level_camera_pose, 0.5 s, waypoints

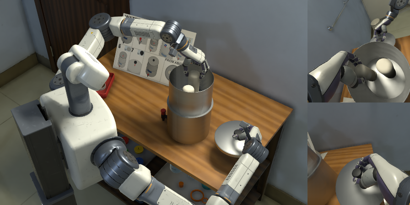R 327 1236 1100, -47 64 60, 79 0 61, 26, tips 14 26 124, 23 68 125, 6 66 125, -10 43 56, -22 41 51. L 149 1073 1292, 0 100 0, -99 -1 13, 41, tips 15 -18 124, 24 -74 126, 6 -74 125, -10 -43 56, -22 -42 51. Camera 1370, -1 69 72, 100 2 0
R582809525453564560579500561026t500500500i500500500m500500500r500500500l500500500 L537768573500600500401499513041t500500500i500500500m500500500r500500500l500500500

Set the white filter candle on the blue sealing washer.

R582809525453564560579500561012t503523493i499486496m501493498r500499500 L537772573500600500401500513027t502473493i497514496m500512497
